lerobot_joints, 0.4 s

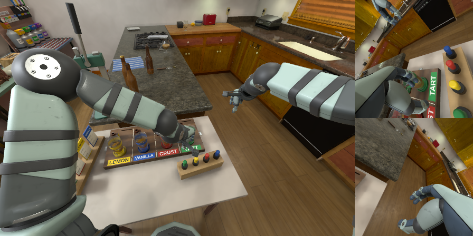R joints 129 16 50 77 52 -10 -27, 637 -131 251, 0 0 -100, 100 1 0, 46, tips 12 10 104, 20 68 106, 6 68 106, -9 34 55. L joints 135 17 52 125 44 14 -5, 454 46 160, 0 0 -100, -95 31 0, 41, tips 13 -13 104, 20 -66 105, 5 -66 105, -8 -34 55. Torso joints 746. Base. Camera 134 18 641, 68 16 -71, 22 -98 0
{"right_j1.pos": 129.1, "right_j2.pos": 16.2, "right_j3.pos": 50.5, "right_j4.pos": 76.9, "right_j5.pos": 51.7, "right_j6.pos": -10.1, "right_j7.pos": -26.5, "right_grip.pos": 57, "right_thumb_x.pos": 12.3, "right_thumb_y.pos": 10.0, "right_thumb_z.pos": 104.3, "right_index_x.pos": 20.0, "right_index_y.pos": 68.2, "right_index_z.pos": 105.6, "right_middle_x.pos": 5.8, "right_middle_y.pos": 68.4, "right_middle_z.pos": 105.8, "right_ring_x.pos": -8.6, "right_ring_y.pos": 33.7, "right_ring_z.pos": 55.3, "left_j1.pos": 135.1, "left_j2.pos": 16.9, "left_j3.pos": 51.6, "left_j4.pos": 125.2, "left_j5.pos": 44.3, "left_j6.pos": 13.9, "left_j7.pos": -5.4, "left_grip.pos": 50, "left_thumb_x.pos": 12.6, "left_thumb_y.pos": -12.7, "left_thumb_z.pos": 104.4, "left_index_x.pos": 19.7, "left_index_y.pos": -65.7, "left_index_z.pos": 105.3, "left_middle_x.pos": 5.2, "left_middle_y.pos": -66.2, "left_middle_z.pos": 105.2, "left_ring_x.pos": -8.3, "left_ring_y.pos": -33.8, "left_ring_z.pos": 55.3, "t1.pos": 745.8, "forward.pos": 0.0, "left.pos": 0.0, "turn_left.pos": 0.0}

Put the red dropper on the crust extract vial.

{"right_j1.pos": 129.0, "right_j2.pos": 16.1, "right_j3.pos": 50.5, "right_j4.pos": 76.9, "right_j5.pos": 51.7, "right_j6.pos": -10.1, "right_j7.pos": -26.5, "right_grip.pos": 57, "right_thumb_x.pos": 12.2, "right_thumb_y.pos": 10.0, "right_thumb_z.pos": 104.4, "right_index_x.pos": 20.0, "right_index_y.pos": 68.9, "right_index_z.pos": 105.6, "right_middle_x.pos": 5.7, "right_middle_y.pos": 68.3, "right_middle_z.pos": 105.8, "right_ring_x.pos": -8.6, "right_ring_y.pos": 33.8, "right_ring_z.pos": 55.1, "left_j1.pos": 131.4, "left_j2.pos": -5.3, "left_j3.pos": 58.6, "left_j4.pos": 112.8, "left_j5.pos": 54.6, "left_j6.pos": 9.5, "left_j7.pos": 18.5, "left_grip.pos": 50, "left_thumb_x.pos": 12.7, "left_thumb_y.pos": -12.7, "left_thumb_z.pos": 104.2, "left_index_x.pos": 19.7, "left_index_y.pos": -65.6, "left_index_z.pos": 105.3, "left_middle_x.pos": 6.0, "left_middle_y.pos": -66.2, "left_middle_z.pos": 105.0, "left_ring_x.pos": -8.3, "left_ring_y.pos": -33.9, "left_ring_z.pos": 55.1, "t1.pos": 746.0, "forward.pos": -0.1, "left.pos": -0.1, "turn_left.pos": 0.0}
